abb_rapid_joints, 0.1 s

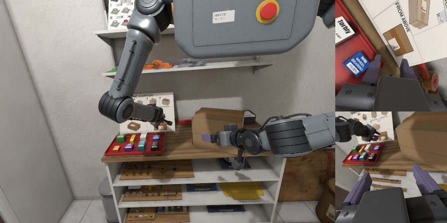R joints -32 28 -90 107 61 11 1, 49 35 221, 78 50 -37, 49 -86 -12, 94. L joints -26 23 -5 99 7 -29 77, 407 375 99, 71 15 -68, 64 -54 55, 44. Torso joints 699. Base. Camera -547 89 545, 92 21 -34, 20 -98 -7
T_ROB_R: MoveAbsJ [-31.7,27.7,-89.9,106.6,61.4,10.9,1.0], vmax, fine, tool0;
T_ROB_R: g_MoveTo 94.0;
T_ROB_L: MoveAbsJ [-26.4,23.0,-5.3,99.4,7.3,-28.8,77.3], vmax, fine, tool0;
T_ROB_L: g_MoveTo 44.2;
Set_torso [699.2];
Set_base [0.0,0.0,0.0];

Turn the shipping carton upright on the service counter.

T_ROB_R: MoveAbsJ [-31.3,34.4,-88.1,108.3,64.7,15.5,6.3], vmax, fine, tool0;
T_ROB_L: MoveAbsJ [-28.0,23.9,-9.7,96.3,13.1,-14.5,69.5], vmax, fine, tool0;
Set_base [0.1,0.0,0.0];
